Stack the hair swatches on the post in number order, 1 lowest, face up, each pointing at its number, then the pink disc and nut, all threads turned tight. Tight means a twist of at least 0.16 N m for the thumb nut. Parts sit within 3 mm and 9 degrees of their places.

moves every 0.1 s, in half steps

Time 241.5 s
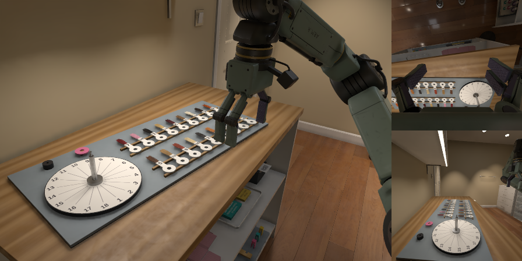C526 R526564382500600500434499424120e597546418

hold
B503499501
B512498504
B525496508
B537493512
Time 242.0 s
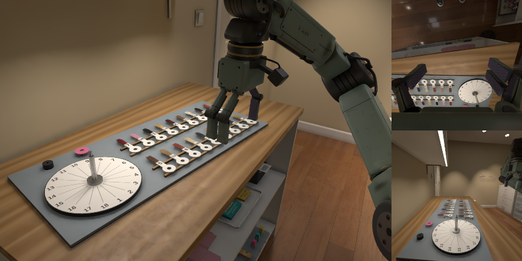C526 R520564385499600500436499423120e592546421

B548491516
B555490518
B561490520
B563489521
B562489521
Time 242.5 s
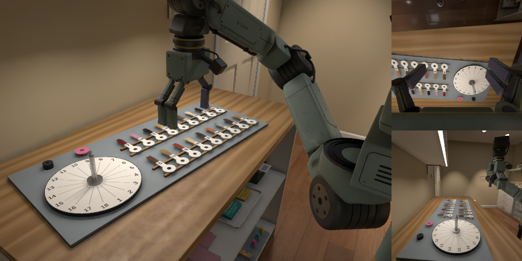C526 R497564399500600500441499419120e564546441

B560490520
B557491519
B548492516
B539493513
B528494509
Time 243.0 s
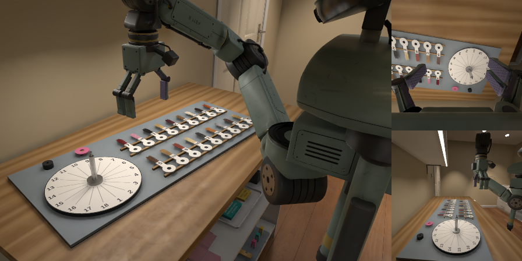C526 R471564411500600500446499416120e537546457

B517496505
hold
hold
hold
hold
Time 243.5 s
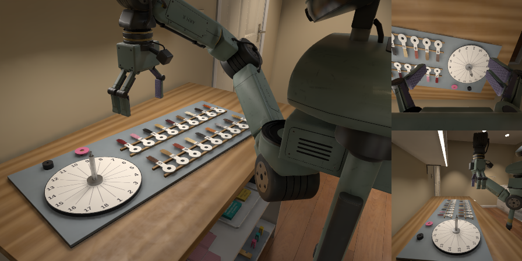C526 R469564412500600500447499415120e533546459

hold
hold
R500508513500502500460
R499520532500502500460
R496538562498504499460e524530521
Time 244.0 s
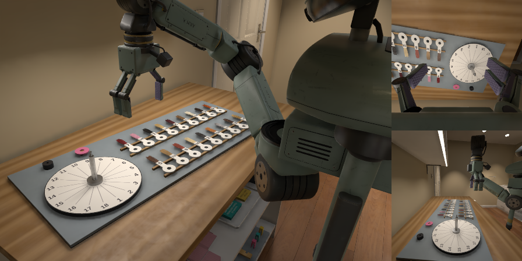C526 R469567417500600499446499416114e534548461

R494554588498506496460e547522520
R494568608498508496460e553528522
R493576622500508497460e558524519
R493580630498508499460e547530518
R493578630498508499460e532534517
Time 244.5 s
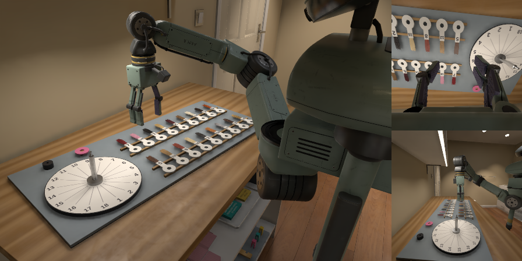C526 R467587449503600497440499420070e547556467

R491580628500508497460e526520509
R492580627500508497465e514520508
R493570612501506498500
R493562600501506498500
R493542570500506500500
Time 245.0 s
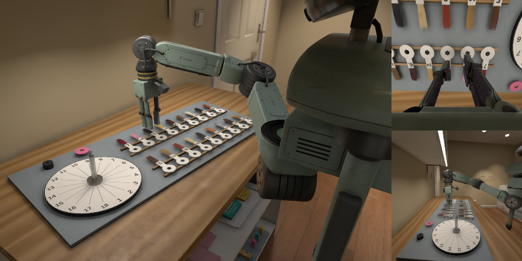C526 R465606479506600495435500424030e549564470

R495526544
R498510519
hold
hold
hold
hold
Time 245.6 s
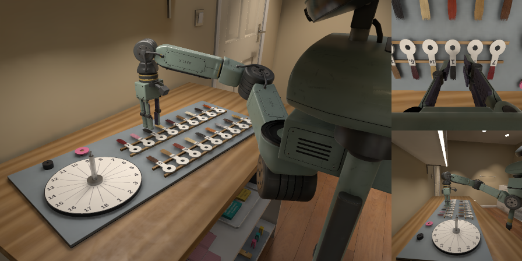C526 R465608483505600495434500425030e548566470

R491512518
R482524534
R484538531500502500500
R492544517
R500536507
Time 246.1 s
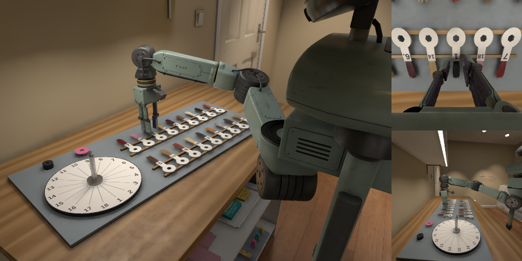C526 R462615488505600495433500425030e545570471

R500522503
R500512500
R500506500500500500487
hold
hold
hold
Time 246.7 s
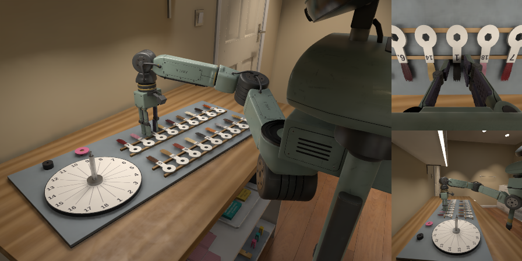C526 R462618489505600495433499425030e546572472

hold
hold
hold
hold
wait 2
R501486498501504498500
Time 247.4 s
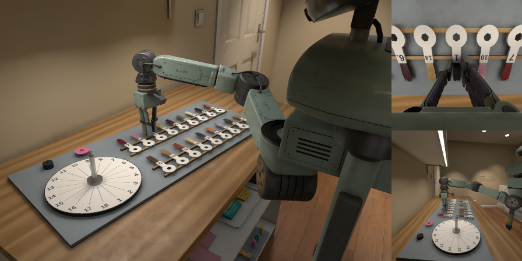C526 R462618488505600495433499425018e546572472

R499464492501512498500
R495428474502534501500
R490402453502558501500
R486398429500582500500
R481410408498598499500
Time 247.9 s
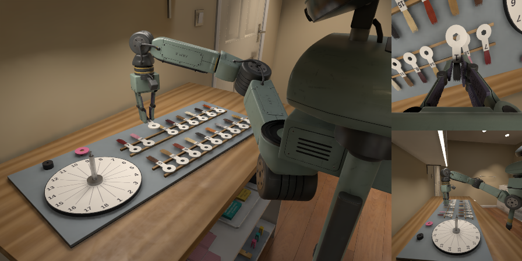C526 R460599479502600494409500458018e545561468

R480440397500606500500e503432472
R478470396500606500500e507438470
R479490402499600502500e506446472
R479498404499598502500e500458477
R481502406497596500500e491482488
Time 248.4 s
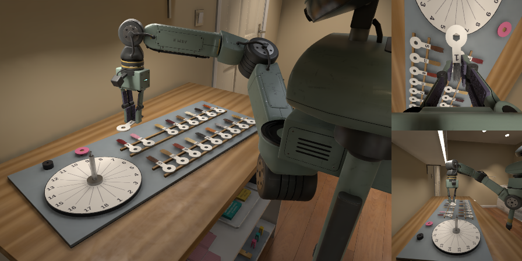C526 R454590452496600495413499550018e545545461

R481502406499596502500e480498497
R480502407499594502500e471504498
R481500406499596502500e461504496
R481500406499596502500e452504494
R480500407500596500500e443502490
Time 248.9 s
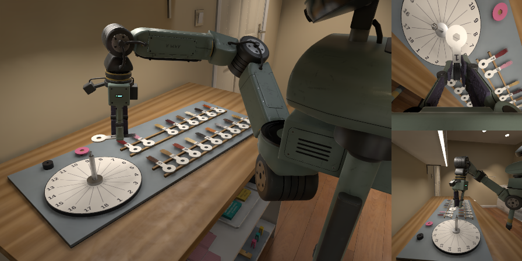C526 R449591426493600500485499599018e536544459

R481500408500596500500e432506487
R484500415500594500500e424526491
R486500425499590502500e421540496
R488502449499566502500e442530494
R494500471500542500500e470508490
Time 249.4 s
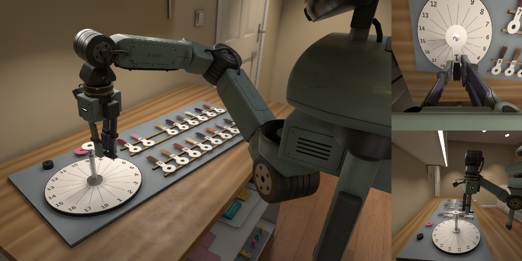C526 R445591406495600505557499582018e518550456

R498500489500520500500
R500500497
hold
hold
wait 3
R498508499500500500494
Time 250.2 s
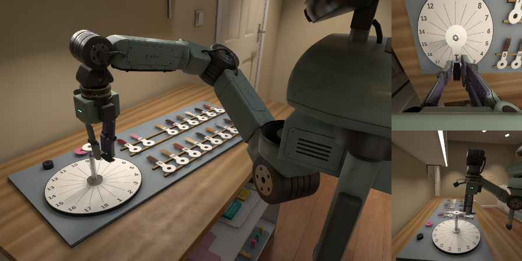C526 R445591404495600505567499574018e517550455

R498518496
R498522496500500500494
R498522499
R500520500
R502518501
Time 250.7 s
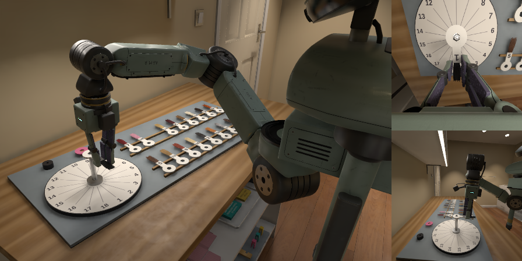C526 R444596403495600505567499574017e516552456

R500518500
R500520500
R500528500
R500538500
R500550500
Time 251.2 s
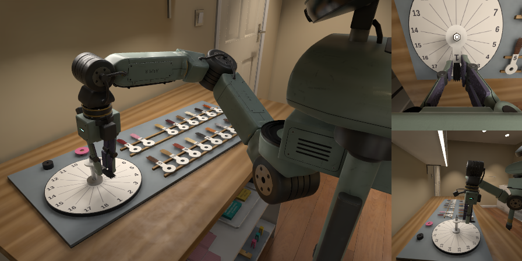C526 R445602403495600505567499574017e516554458

R500556500
R500548500
R500536500
R500522500
R500512500
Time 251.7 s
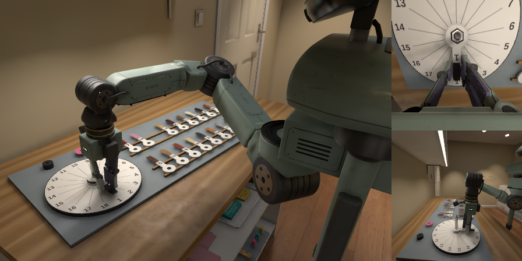C526 R445614403495600505567499574017e515559459

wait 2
R500500500
hold
R500500500500500500510
R500500500500500500508
hold
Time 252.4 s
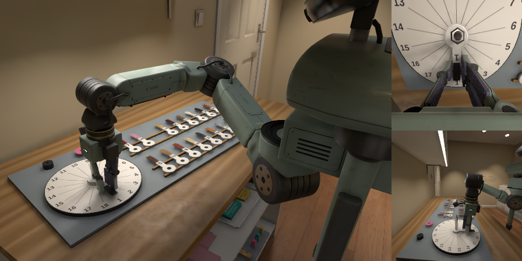C526 R445615403495600505567499574018e515559459

hold
hold
hold
R503484502500496500505
R507470508500488500500
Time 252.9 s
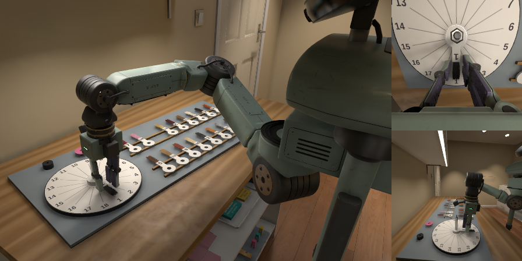C526 R445614404495600505566499575025e516559460

R520472523500466500500
R538484543500442500500e550528533
R559494564498418499500e575554546
R573498580498402499500e596568549
R581500588500396500500e608574543
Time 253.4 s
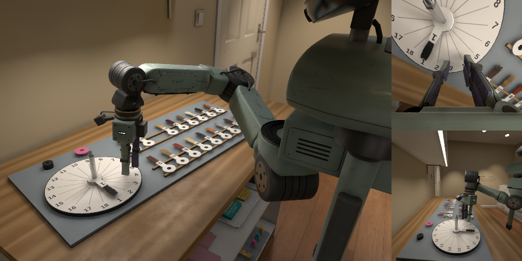C526 R459610419492600500503500600030e532568469

R586500595501394498500e608578533
R586502595500394497500
R588502596500392497500
R588500596500394497500
R586500592501396498500
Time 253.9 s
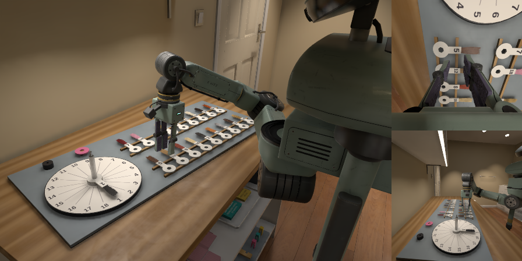C526 R482609445495600494418499558030e560589474

R583502590502398497500e580524490
R583502590502400497500e588492483
R580500587501404498500
R576500585501406498500e579466474
R575500584501402498500e582440467
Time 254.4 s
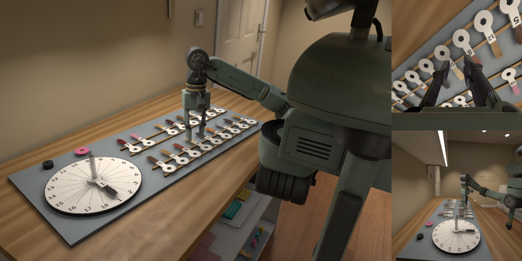C526 R504610469501600493405499470030e582589469

R571498576501404498500e574420461
R557498560501418498500e555424464
R536500539501444498500e536444472
R517500520501470498500e516468485
R507500508500486500500
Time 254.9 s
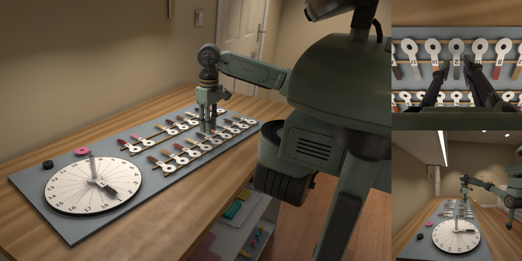C526 R515610480506600495433500425030e595573461

hold
hold
hold
R487508510e492484501
R476518522e484470501
R478528519503500500500e487466498
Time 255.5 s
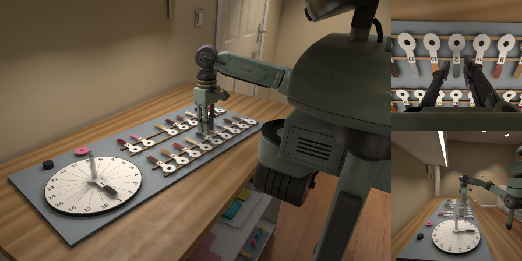C526 R512612483505600495435500424030e594570461

R488532509e496476495
R496528502e504488495
R500520500
R500512500
R500506500499500502487
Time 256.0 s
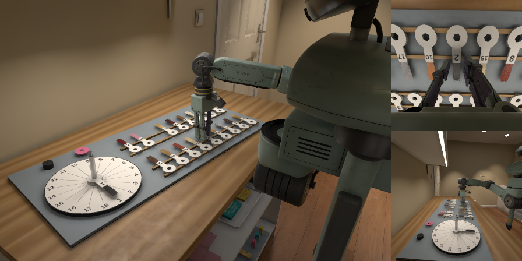C526 R511618484506600496435501424030e593568460

hold
hold
hold
R502500501501500498500
hold
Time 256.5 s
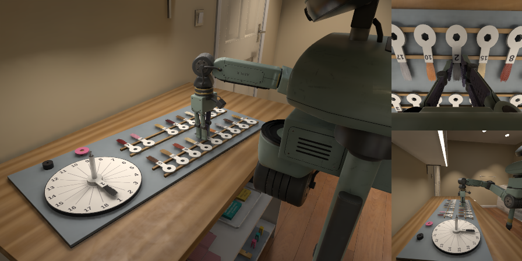C526 R511618484505600495435500424018e594568460

hold
hold
R498484496500504500500
R493462490500512500500
R478430473500534500500
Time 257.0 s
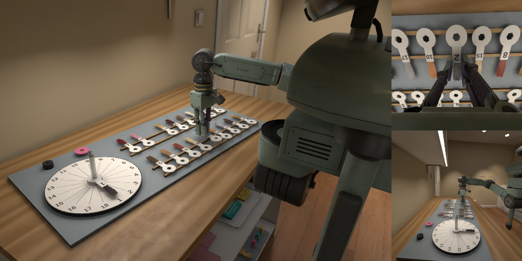C526 R510613482505600495429500429018e593566460

R459406454500560500500
R442406434500578500500e459440494
R431418418500588500500e448468509
R424440408500594500500e441488518
R421468406500594500500e439484514
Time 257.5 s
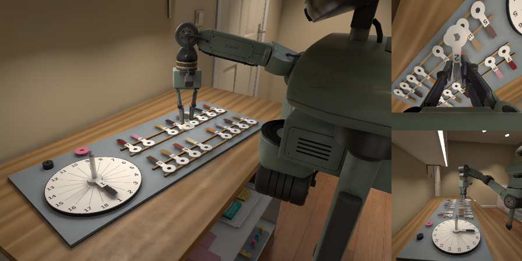C526 R495592465501600494401500490018e581554461

R421488406500594500500e438476509
R421496406499594502500e434480508
R421500406499594502500e430476503
R419502404499594502500e422470497
R419500404499594502500e423452482
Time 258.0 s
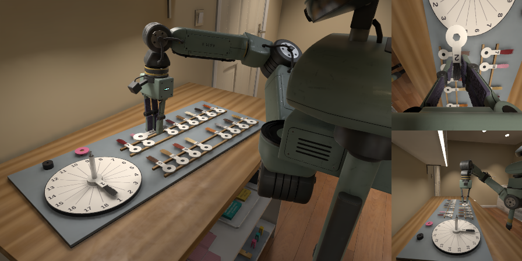C526 R471590436496600496434500575018e562546461

R418502406500596503500e413460482
R418500403500598503500e393490492
R421502408499596502500e383518502
R428502416499596502500e377534500
R442500431500584503500e395534496
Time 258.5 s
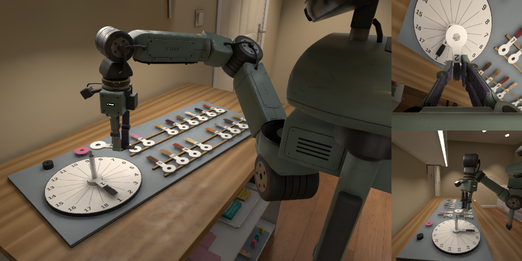C526 R451590412494600501518500598018e533544458

R462502454500558503500e430524493
R481500478500532503500e465514496
R493500492
R498500499
hold
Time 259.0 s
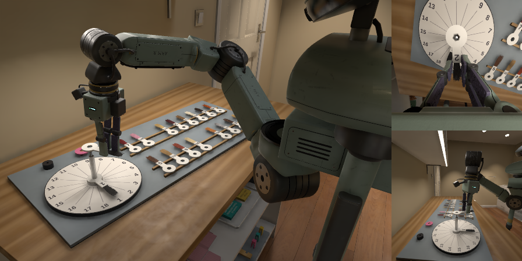C526 R447590407493600503538500593018e523548457

hold
hold
hold
R500510500500500500493e496512505
R500518500e490524510
R500522500e489530512
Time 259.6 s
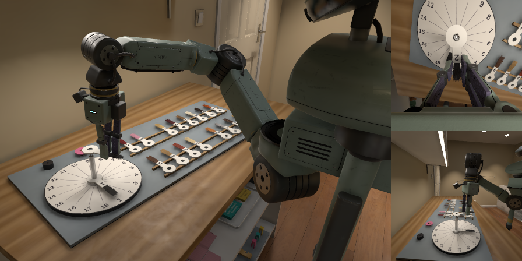C526 R447593408493600503537500593018e522550458

R500522500e490528510
R500520500
R500516500
R500516500
R500520500
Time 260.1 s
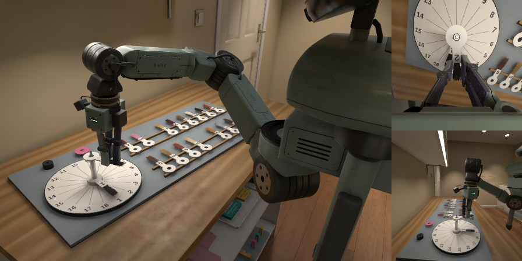C526 R447598408493600503537500593017e521555460

R500530500
R500538500
R500550500
R500556500
R500548500
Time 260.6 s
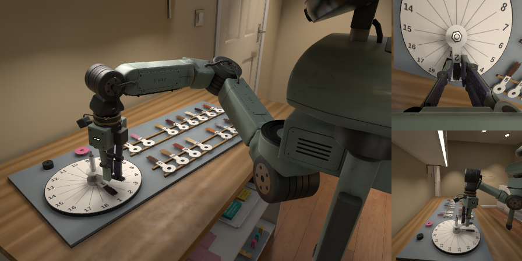C526 R447611408494600503537500593017e521559462

R500528500
R500514500
R500508500
R500504500
hold
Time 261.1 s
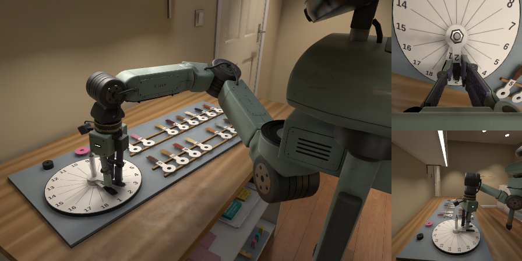C526 R447614408493600503537500593017e521561463

hold
R500500500498500499510
R500500500498500499508
R500500500500500500500
hold
hold
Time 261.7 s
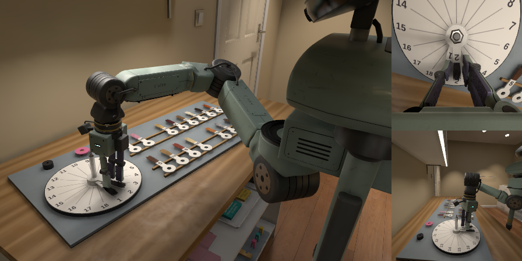C526 R447614408494600502537500593025e521562463

hold
R500486500500500500505
R500476503
R506480512500502500500
R514490528
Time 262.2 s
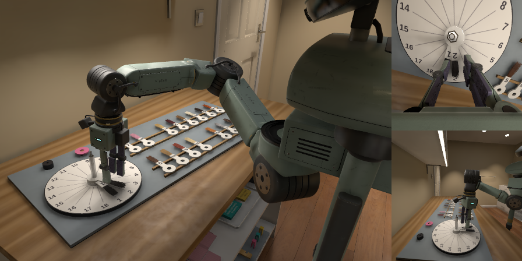C526 R448610409494600502538500593030e522560463

R527496558500504497500
R539500584500506497500
R550500607498508496500e587526530
R556500619498510496500e592530527
R556500622498510496500
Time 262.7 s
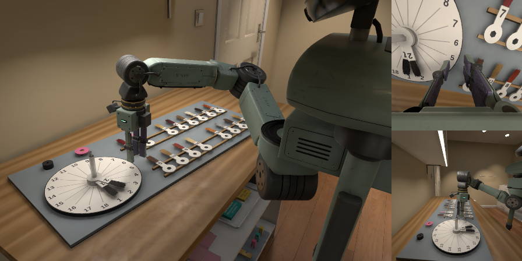C526 R458610432496600501544501590030e541565469

R558500623500508497500
R558500623501508496500
R560500627499508494500e578488493
R558500626498508496500e568482489
R556498622500508497500
